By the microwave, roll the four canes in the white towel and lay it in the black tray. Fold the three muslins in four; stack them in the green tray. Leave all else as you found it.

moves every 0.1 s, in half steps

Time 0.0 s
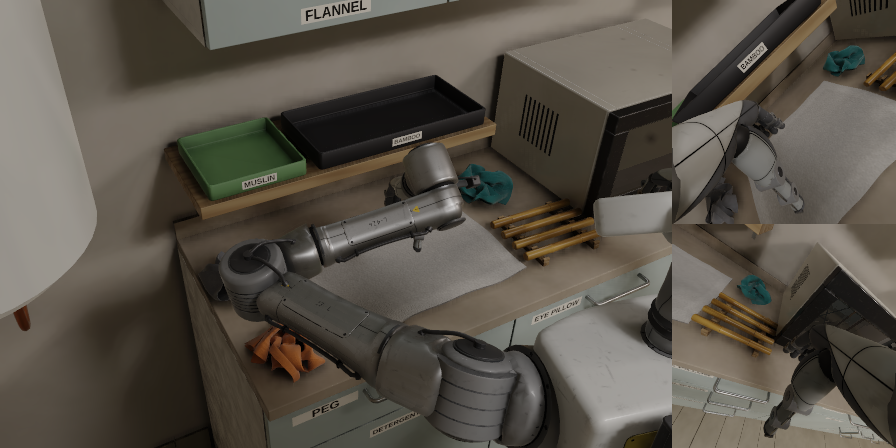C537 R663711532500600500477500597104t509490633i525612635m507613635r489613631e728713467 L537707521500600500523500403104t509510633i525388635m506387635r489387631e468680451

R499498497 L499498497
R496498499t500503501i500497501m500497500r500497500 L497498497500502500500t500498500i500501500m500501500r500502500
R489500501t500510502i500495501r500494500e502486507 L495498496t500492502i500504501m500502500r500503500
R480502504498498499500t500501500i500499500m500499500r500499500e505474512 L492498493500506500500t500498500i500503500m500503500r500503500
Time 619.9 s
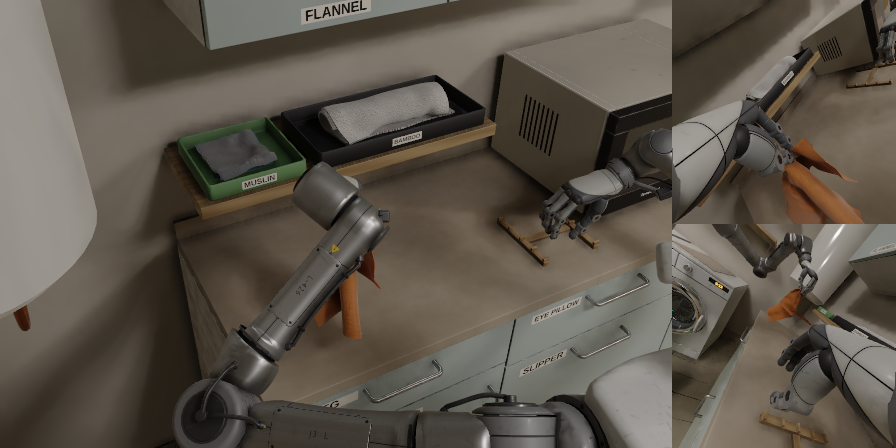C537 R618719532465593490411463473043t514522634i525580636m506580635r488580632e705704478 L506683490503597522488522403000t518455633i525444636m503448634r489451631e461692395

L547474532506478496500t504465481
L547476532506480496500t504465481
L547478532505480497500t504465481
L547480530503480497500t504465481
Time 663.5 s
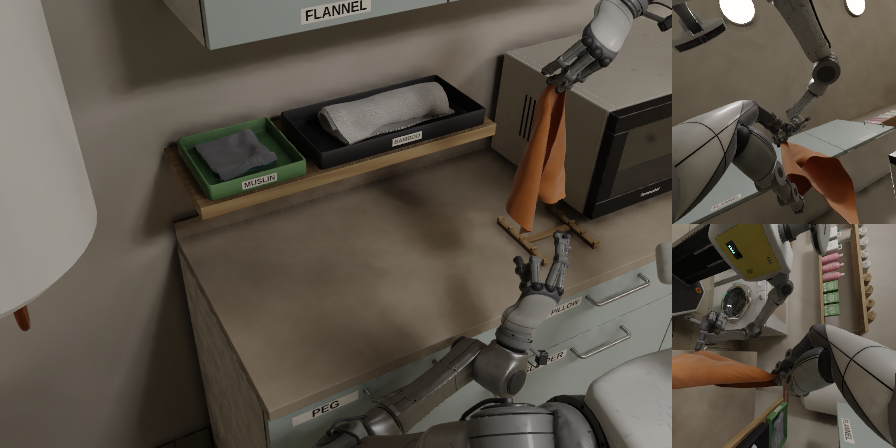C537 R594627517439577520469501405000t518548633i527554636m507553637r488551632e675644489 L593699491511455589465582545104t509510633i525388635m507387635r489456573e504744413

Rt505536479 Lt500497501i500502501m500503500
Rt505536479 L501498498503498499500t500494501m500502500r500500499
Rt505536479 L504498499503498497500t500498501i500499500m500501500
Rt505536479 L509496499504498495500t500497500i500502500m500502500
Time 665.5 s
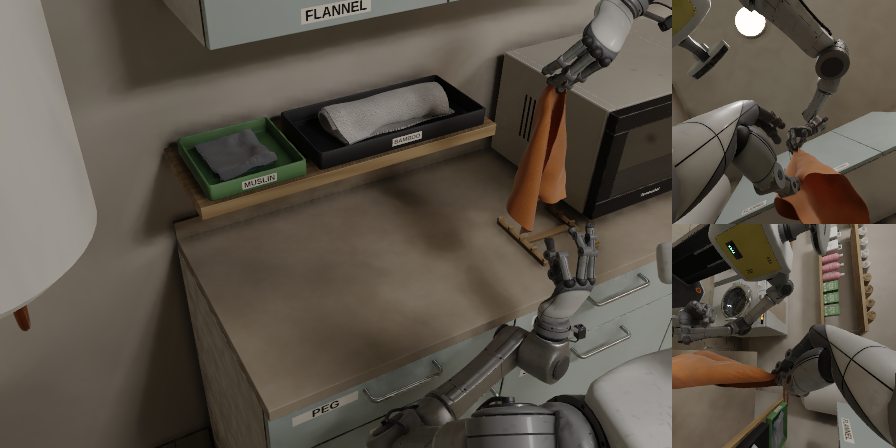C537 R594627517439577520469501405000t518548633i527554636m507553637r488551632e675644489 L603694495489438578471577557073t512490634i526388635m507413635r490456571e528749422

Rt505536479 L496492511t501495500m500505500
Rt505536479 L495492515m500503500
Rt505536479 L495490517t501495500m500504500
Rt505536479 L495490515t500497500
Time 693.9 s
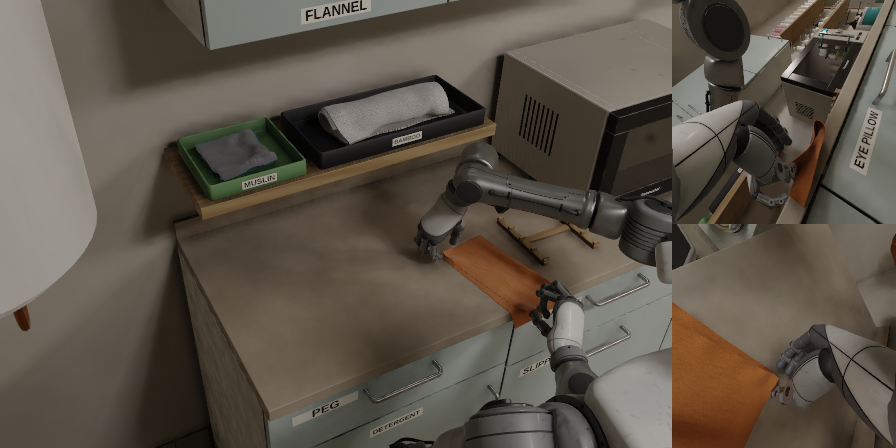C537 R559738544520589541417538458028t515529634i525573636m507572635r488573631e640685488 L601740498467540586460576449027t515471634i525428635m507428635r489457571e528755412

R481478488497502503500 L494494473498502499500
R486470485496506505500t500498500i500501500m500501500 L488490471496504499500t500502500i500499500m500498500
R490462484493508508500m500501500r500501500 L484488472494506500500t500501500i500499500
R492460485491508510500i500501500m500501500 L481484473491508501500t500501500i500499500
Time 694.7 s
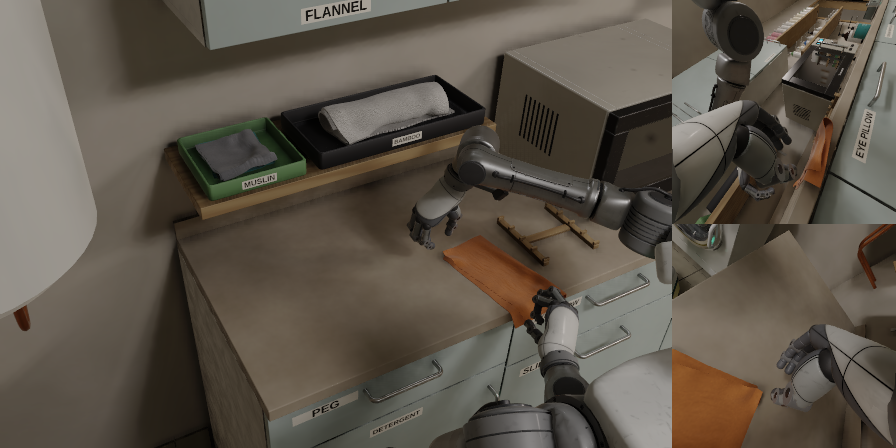C537 R555728540516593533411528463032t515527634i525574635m507574635r488575632e640682488 L597737490473546585457573447031t515473634i525426635m507425635r489457571e520755407

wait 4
R503498499 L503498499
hold
hold
hold
Lt500501500i500498501
Lt498509502i500489503m500494501r500501506
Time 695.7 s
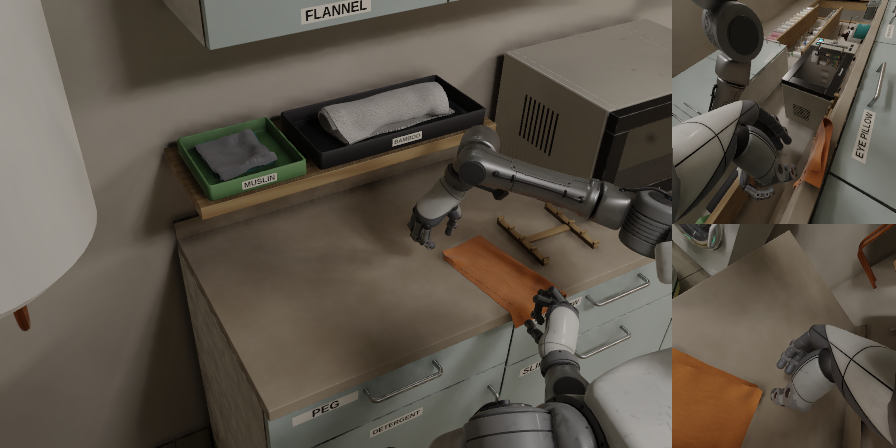C537 R555728540516593533411528463032t515527634i525574635m507574635r488575632e640682488 L597737490473546585457573447033t515474634i525424636m507425635r489457571e520755407

Lt496522502i500475502m500482502r499498528
Lt495531500i499471500m500473502r498477552
Lt496528497i499474497m500470499r497438553
Lm500479498r499438532
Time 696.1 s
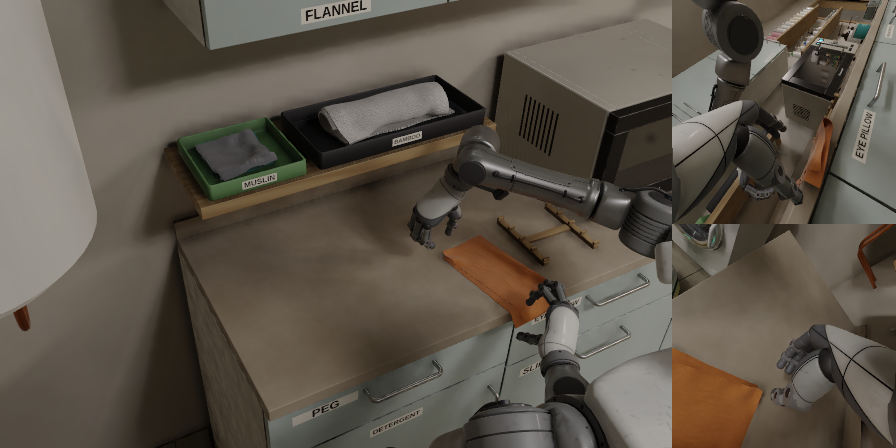C537 R555728540516593533411528463032t515527634i525574635m507574635r488575632e640682488 L597737490473546585457573447097t509506634i525392636m507395637r487419631e520755407

Li500493498r502455509
Lr502480498
hold
R503496497499500502500t500499500i500501500m500501500r500501500 L498498499t500498501i500501501r500498499
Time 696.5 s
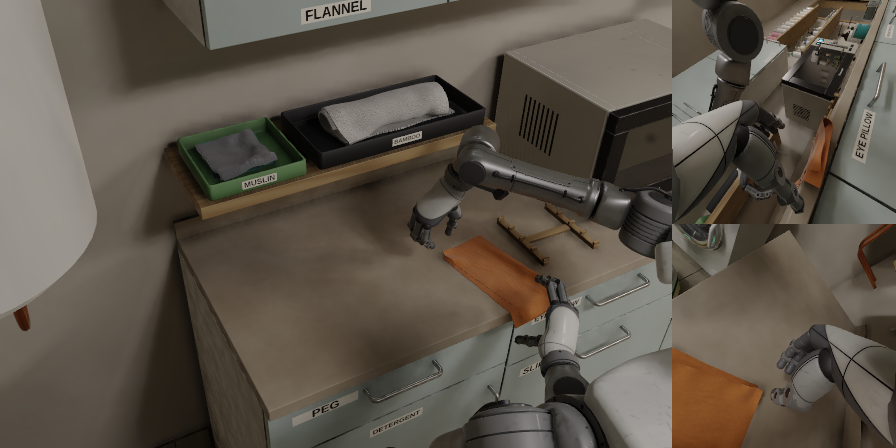C537 R555728540516593533411528463032t515527634i525574635m507574635r488575632e640682488 L597737490473546585457573447104t509510633i525388635m507388636r489388631e520755407

R506490494499504504500 L492494498498502499500t500493502i500503501m500501500
R512482489498508508500t500498500i500502500m500502500r500502500 L485490495494504498500t500497501i500501501
R518474485494512511500t500499500 L475486494492506498500t500497500i500503500m500504500r500504500e466486500
R523466482491516514500t500498500i500502500m500502500r500502500e549502510 L464484495491506495500i500503500m500504500r500505500e454480498
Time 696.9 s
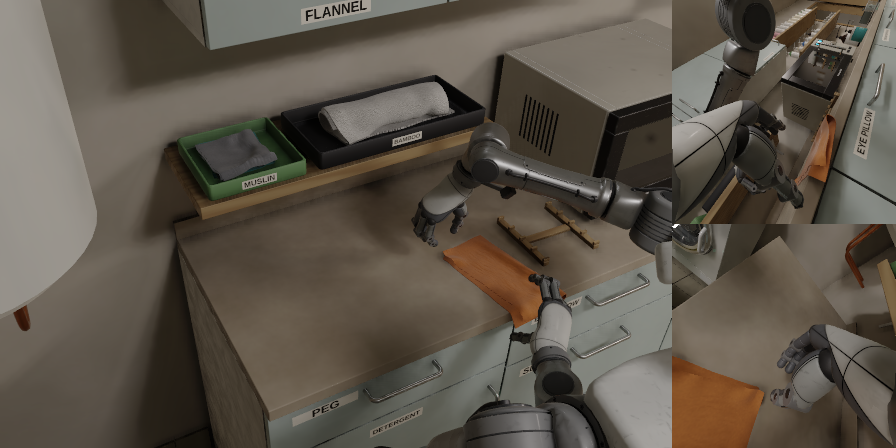C537 R557724538512595529408522468035t514525634i525576635m507576635r488577632e646682490 L593735489477550583457572445097t509505634i524393636m507390636r489391631e516754407

R526460479490518518500e560502509 L458480495489506494500t500498500m500504500r500505500
R531458476489522522500t500498500r500502500 L452478493487508494500t501497500i500501499m500504500r500505500
R534460473486524523500i500501500m500501500 L450476492485510493500t501496500i501502498m500504500r500504500
R536460472486524523500t500498500i500501500m500502500 L449476494485510493500i501502498m500504500r500505500
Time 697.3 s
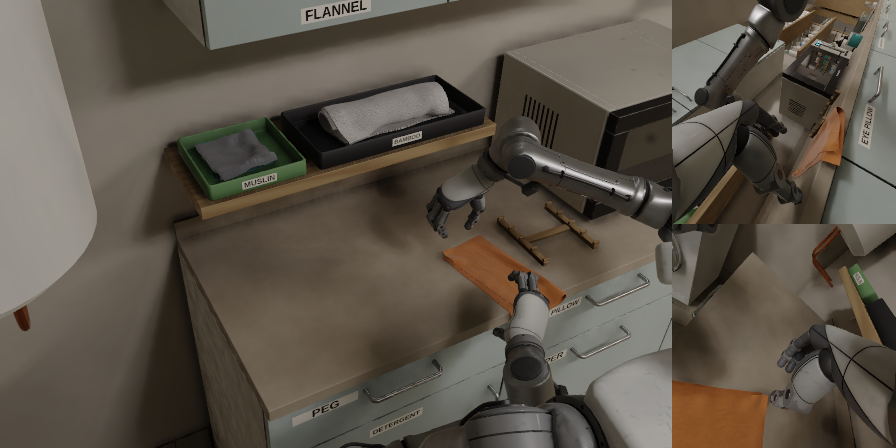C537 R563716533501598520402505482038t514524634i525578635m507578635r488579632e660684491 L583731488485559579457568441088t510501634i525399637m507395636r489397631e504749405

R534464471486524523500t500499500 L449478494486510491500t500497500i500490497m500505500r500504500e432456489
R534472473486524523500t500498500i500502500r500502500 L453480495486510491500t501497500i500488498m500505500r500505500
R533480475486524523500 L457482497487508494500t501496500m500505500r500504500
R533490475491522522500m500501500 L463484499487506494500m500505500r500505500
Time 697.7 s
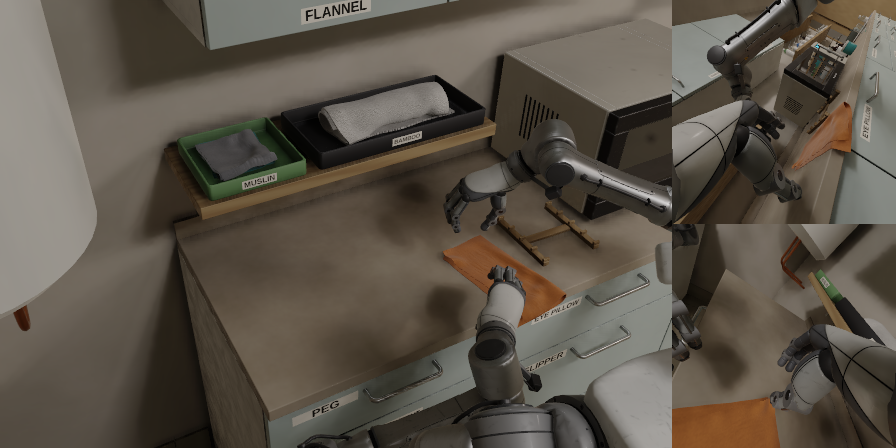C537 R569711527488598512401488500042t514522634i525580635m507579635r488580632e675690490 L573728487493567574456564437086t511497634i525388635m507401636r489402631e491740402

R535496477499518523500 L468486500487506494500t501497500m500505500
R535502477503516524500t500499500i500501500m500501500 L472486502487504494500t501497500m500505500r500504500
R535504477505516525500 L470488503485504493500t501497500m500504500
R535506476505516523500t500499500i500501500m500501500r500501500 L469488505484504491500t501496500m500504500r500504500
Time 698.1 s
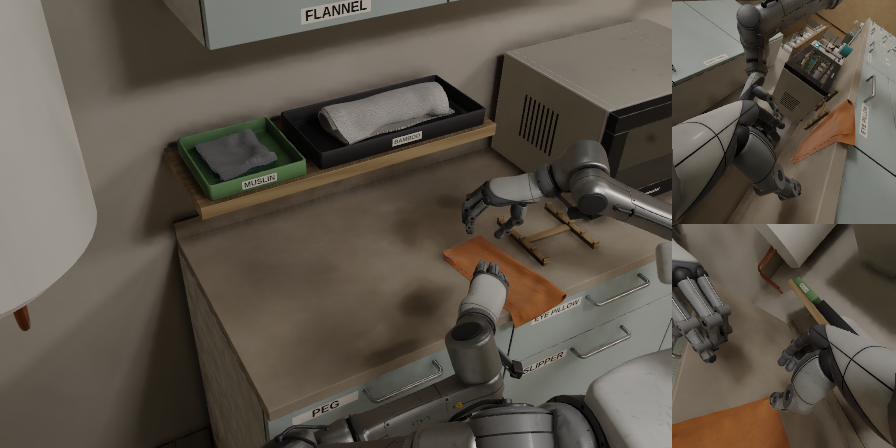C537 R575711523473595517405471512043t514521634i525581635m507580635r488581632e688700485 L567726488500575566457560432080t511494634i525388635m507407636r489407631e483732400

R535506476505514523500t500499500i500501500 L469488505484504491500t501496500e457446497
R536508478505514525500t500499500i500501500m500501500r500502500 L471490505483504493500t501496500m500504500r500504500e459444497
R536510478507516525500t500499500 L470488507485506493500t501496500r500502500
R536512478507516525500t500498500i500501500m500501500 L472490508485506493500t501496500m500504500r500503500
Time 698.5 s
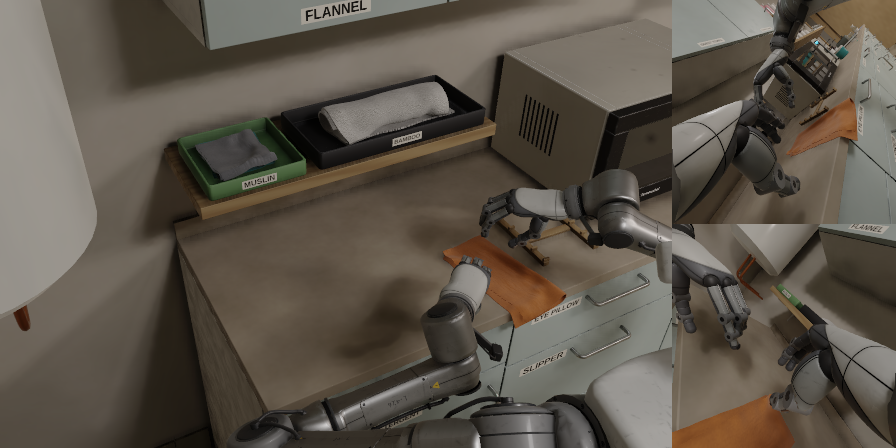C537 R582712519459588524414454521045t514520634i525581635m507581635r488583632e699713476 L561724489507582557458554427073t512489634i525388635m507411636r489410631e474721399

R537514476507516525500 L473490506486504491500
R536514478505516525500i500501500m500502500r501501500 L475490505486504491500t501496500m500504500r500504500
R535514477505516523500i500501500 L477492505487504494500
R533514477507516523500t500499500i500501500r500501500 L482492505489504494500t501497500m500503500r500504500
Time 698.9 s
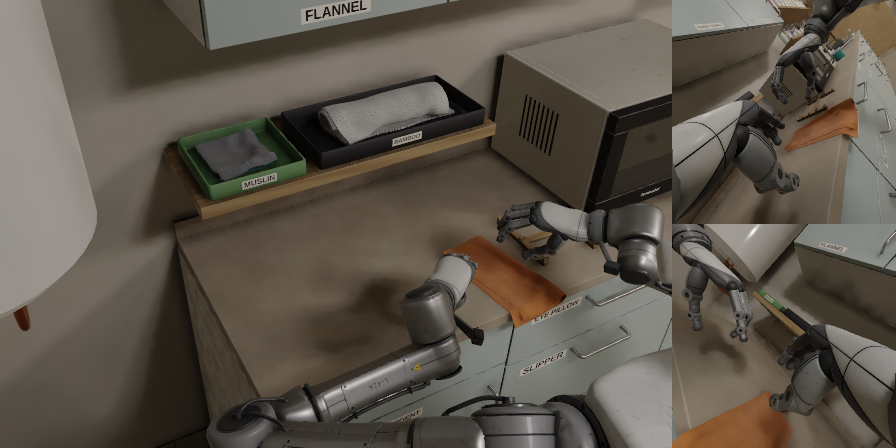C537 R589714516449580532424441527048t513519634i525582635m507583635r489583632e705729463 L557723490512586550458550424068t513485634i525388635m507415636r489414631e468711397

R532516479507518525500i500501500 L486494504491502495500t500497500m500502500
R532518479507518525500t500499500i500501500m500501500r500501500 L489494503492502498500t500497500m500503500r500504500
R530518478505516525500t500499500i500501500 L493496502t500497500
R528518478505516523500t500499500i500501500r500501500 L496496501498500499500t500497500
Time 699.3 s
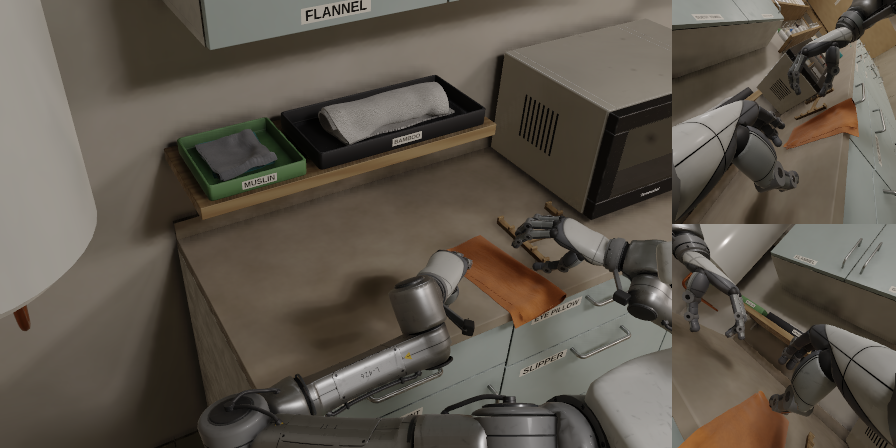C537 R595717512440568541440427533050t513518634i525583635m507584635r489584632e705746445 L554722491515588545458547422063t513482634i525388635m507418636r489418631e466706397

R526518477507516523500t500499500i500501500r500501500 L499498497t500501500i500502501r500496500
R524522476510516522500 Lt500491499i500510502m500504499r500492500
R522526476516516522500 Lt500501500i500504501m500501500r500501500
R521530473520516521500 Lt500499500i500505500r500504500
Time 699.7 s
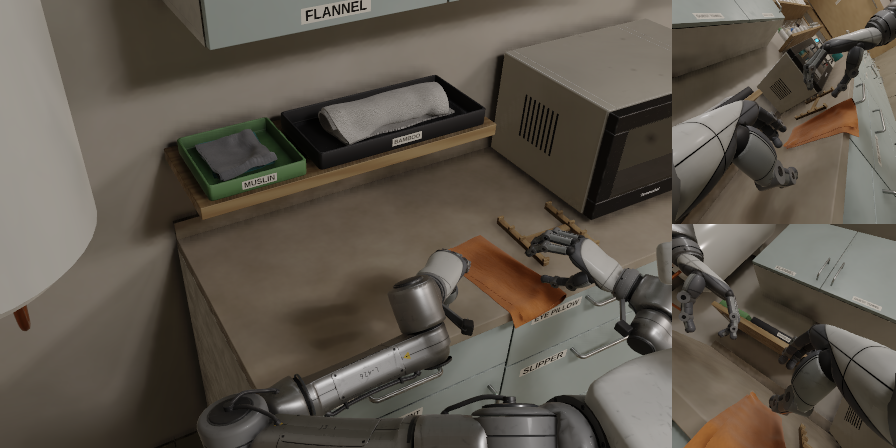C537 R601722507435552555459415532051t513517634i525584635m507584635r489585632e699760423 L554722490516588544459547422055t514478634i525394636m507420635r489415631e466706396

R522538471523516520500 Li500504499m500498500
R522544471523516520500 Li500508499
R522548471524516522500 Li500509499
R521550473524516522500t500499500m500501500 Li500510500
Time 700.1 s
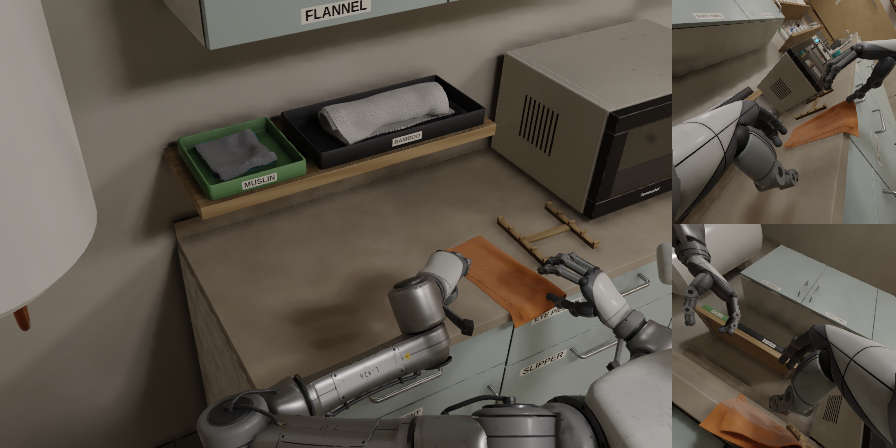C537 R605730502436531570476405521051t513517634i525584635m507584635r489585632e691768398 L554722490516588544459547422052t514480634i525404635m507419635r489418631e466706396

R521552473524516522500 Li500510500
R519552474523514520500 Li500511500
R516550476521514519500 Li500507500
R515546480517512518500 Lt501484497i500506499m500505499
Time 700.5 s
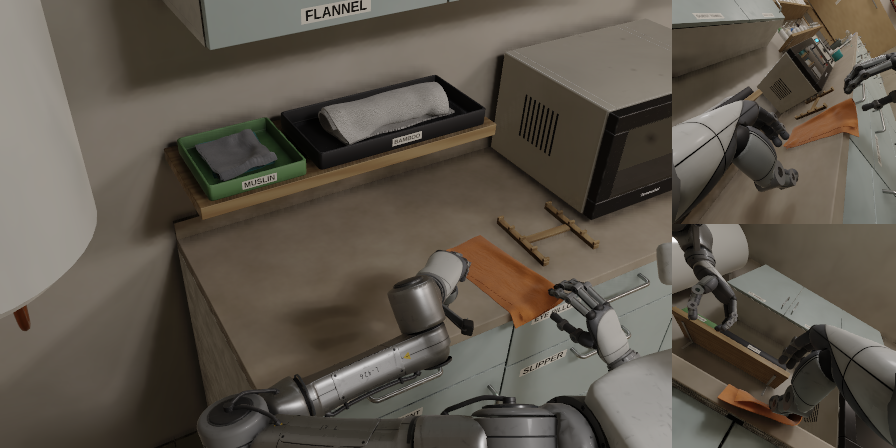C537 R609740497441510580492401507052t513517634i525584635m507585635r489585632e683769382 L554722490516588544459547422046t514479634i525415635m507419635r489418631e466706396

R514540483516512516500 Lt500500501i500501500m500500501
R510532488515510513500 Lt500503500i500503500m500499500
R504524493512506510500
R501514498508504507500 Lm500499500
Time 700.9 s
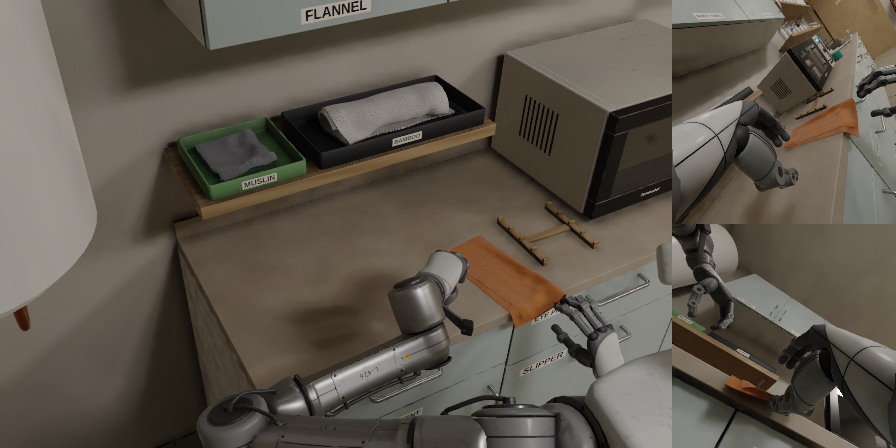C537 R611746495445497584501400497052t513517634i525584635m507585635r489585632e679769378 L554722490516588544459547422045t514479634i525418635m507419635r489418631e466706396

R499508504506502506500 Lt500501500
R494504511507500504500
R491504516505500504500
R489502522505500504500
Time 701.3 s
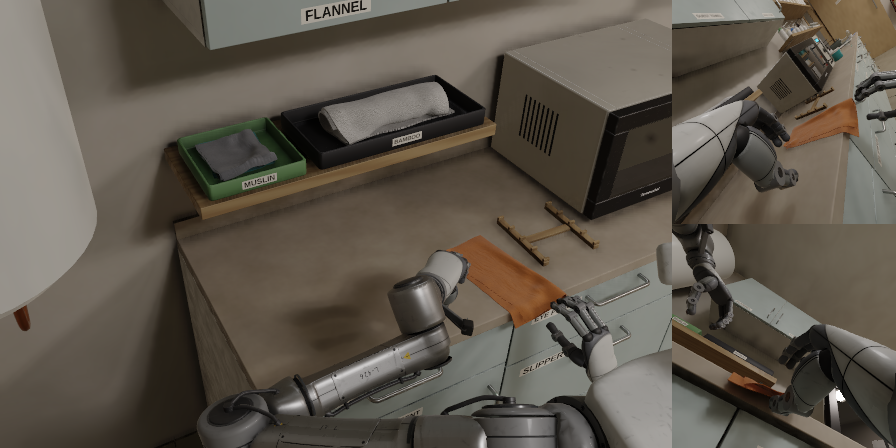C537 R610747497446492584504400493052t513517634i525584635m507585635r489585632e676770382 L554722490516588545459547422045t514480634i525419635m507419635r489418631e466706396

R486502525505500504500
R486502525
R486502523504500501500
R490500518
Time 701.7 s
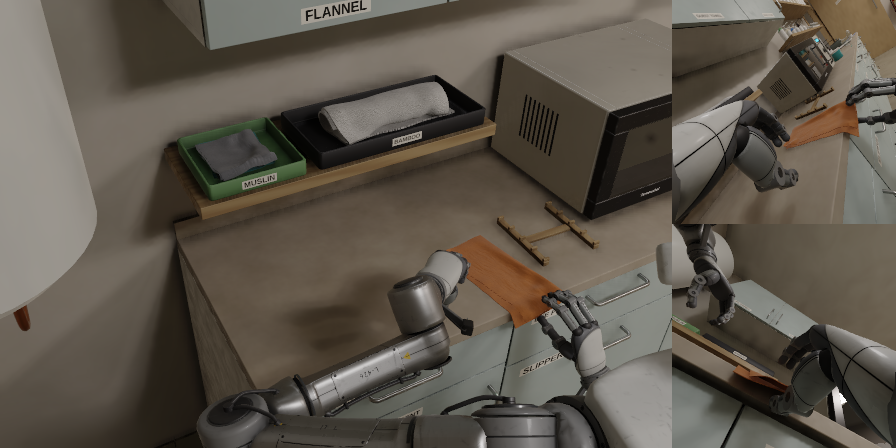C537 R606747503446488583506401490052t513517634i525584635m507585635r489585632e673770389 L554722490516588545459547422045t514480634i525419635m507419635r489418631e466706396

R494500513
R496500507
R499498502499500502500
hold
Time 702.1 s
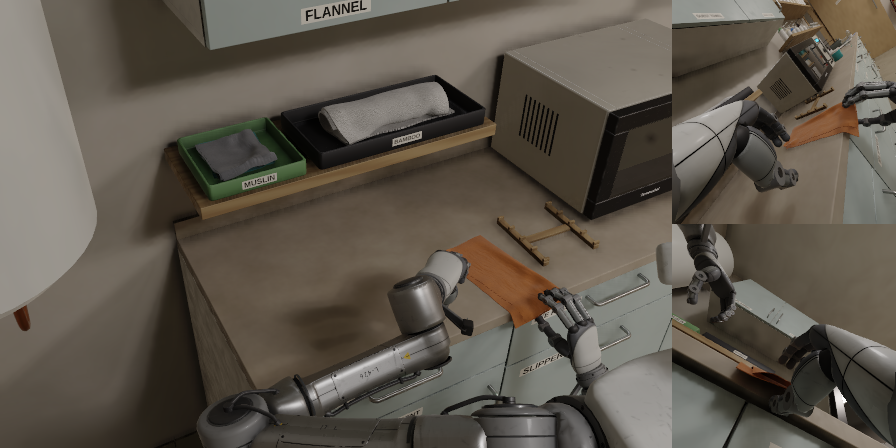C537 R605747504446488584506401490052t513517634i525584635m507585635r489585632e672771391 L554722490516588545459547422045t514480634i525419635m507419635r489418631e466706396

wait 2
R501498498t500502500i500499500m499499500r500498500
R501496498t500506500i500497500m499498500r500496500
R501494498502500501500t500502500i500499500r500498500
R501492498t501504500i500496500m500496500r500496500
